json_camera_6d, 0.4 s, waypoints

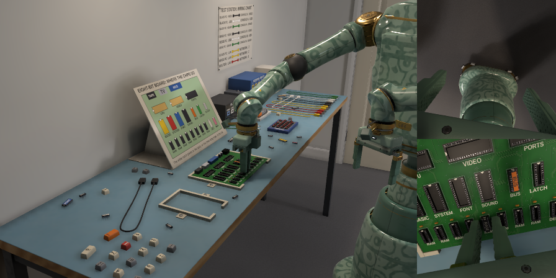R 121 93 1348, 0 94 35, 48 -30 83, 16. L 464 93 1150, -1 94 34, -50 -30 81, 110. Base. Camera 574, 0 -94 -34
{"right": {"position": [0.121, 0.093, 1.348], "rotation": [-0.879, -0.168, 0.447, 0.477, -0.302, 0.825], "gripper": 0.016}, "left": {"position": [0.464, 0.093, 1.150], "rotation": [-0.865, 0.162, -0.476, -0.502, -0.300, 0.811], "gripper": 0.110}, "base": [0.000, 0.000, 0.000]}

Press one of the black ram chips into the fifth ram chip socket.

{"right": {"position": [0.121, 0.090, 1.348], "rotation": [-0.879, -0.171, 0.445, 0.476, -0.303, 0.825], "gripper": 0.021}, "left": {"position": [0.465, 0.092, 1.149], "rotation": [-0.865, 0.160, -0.476, -0.502, -0.300, 0.811], "gripper": 0.110}, "base": [0.000, 0.000, 0.000]}
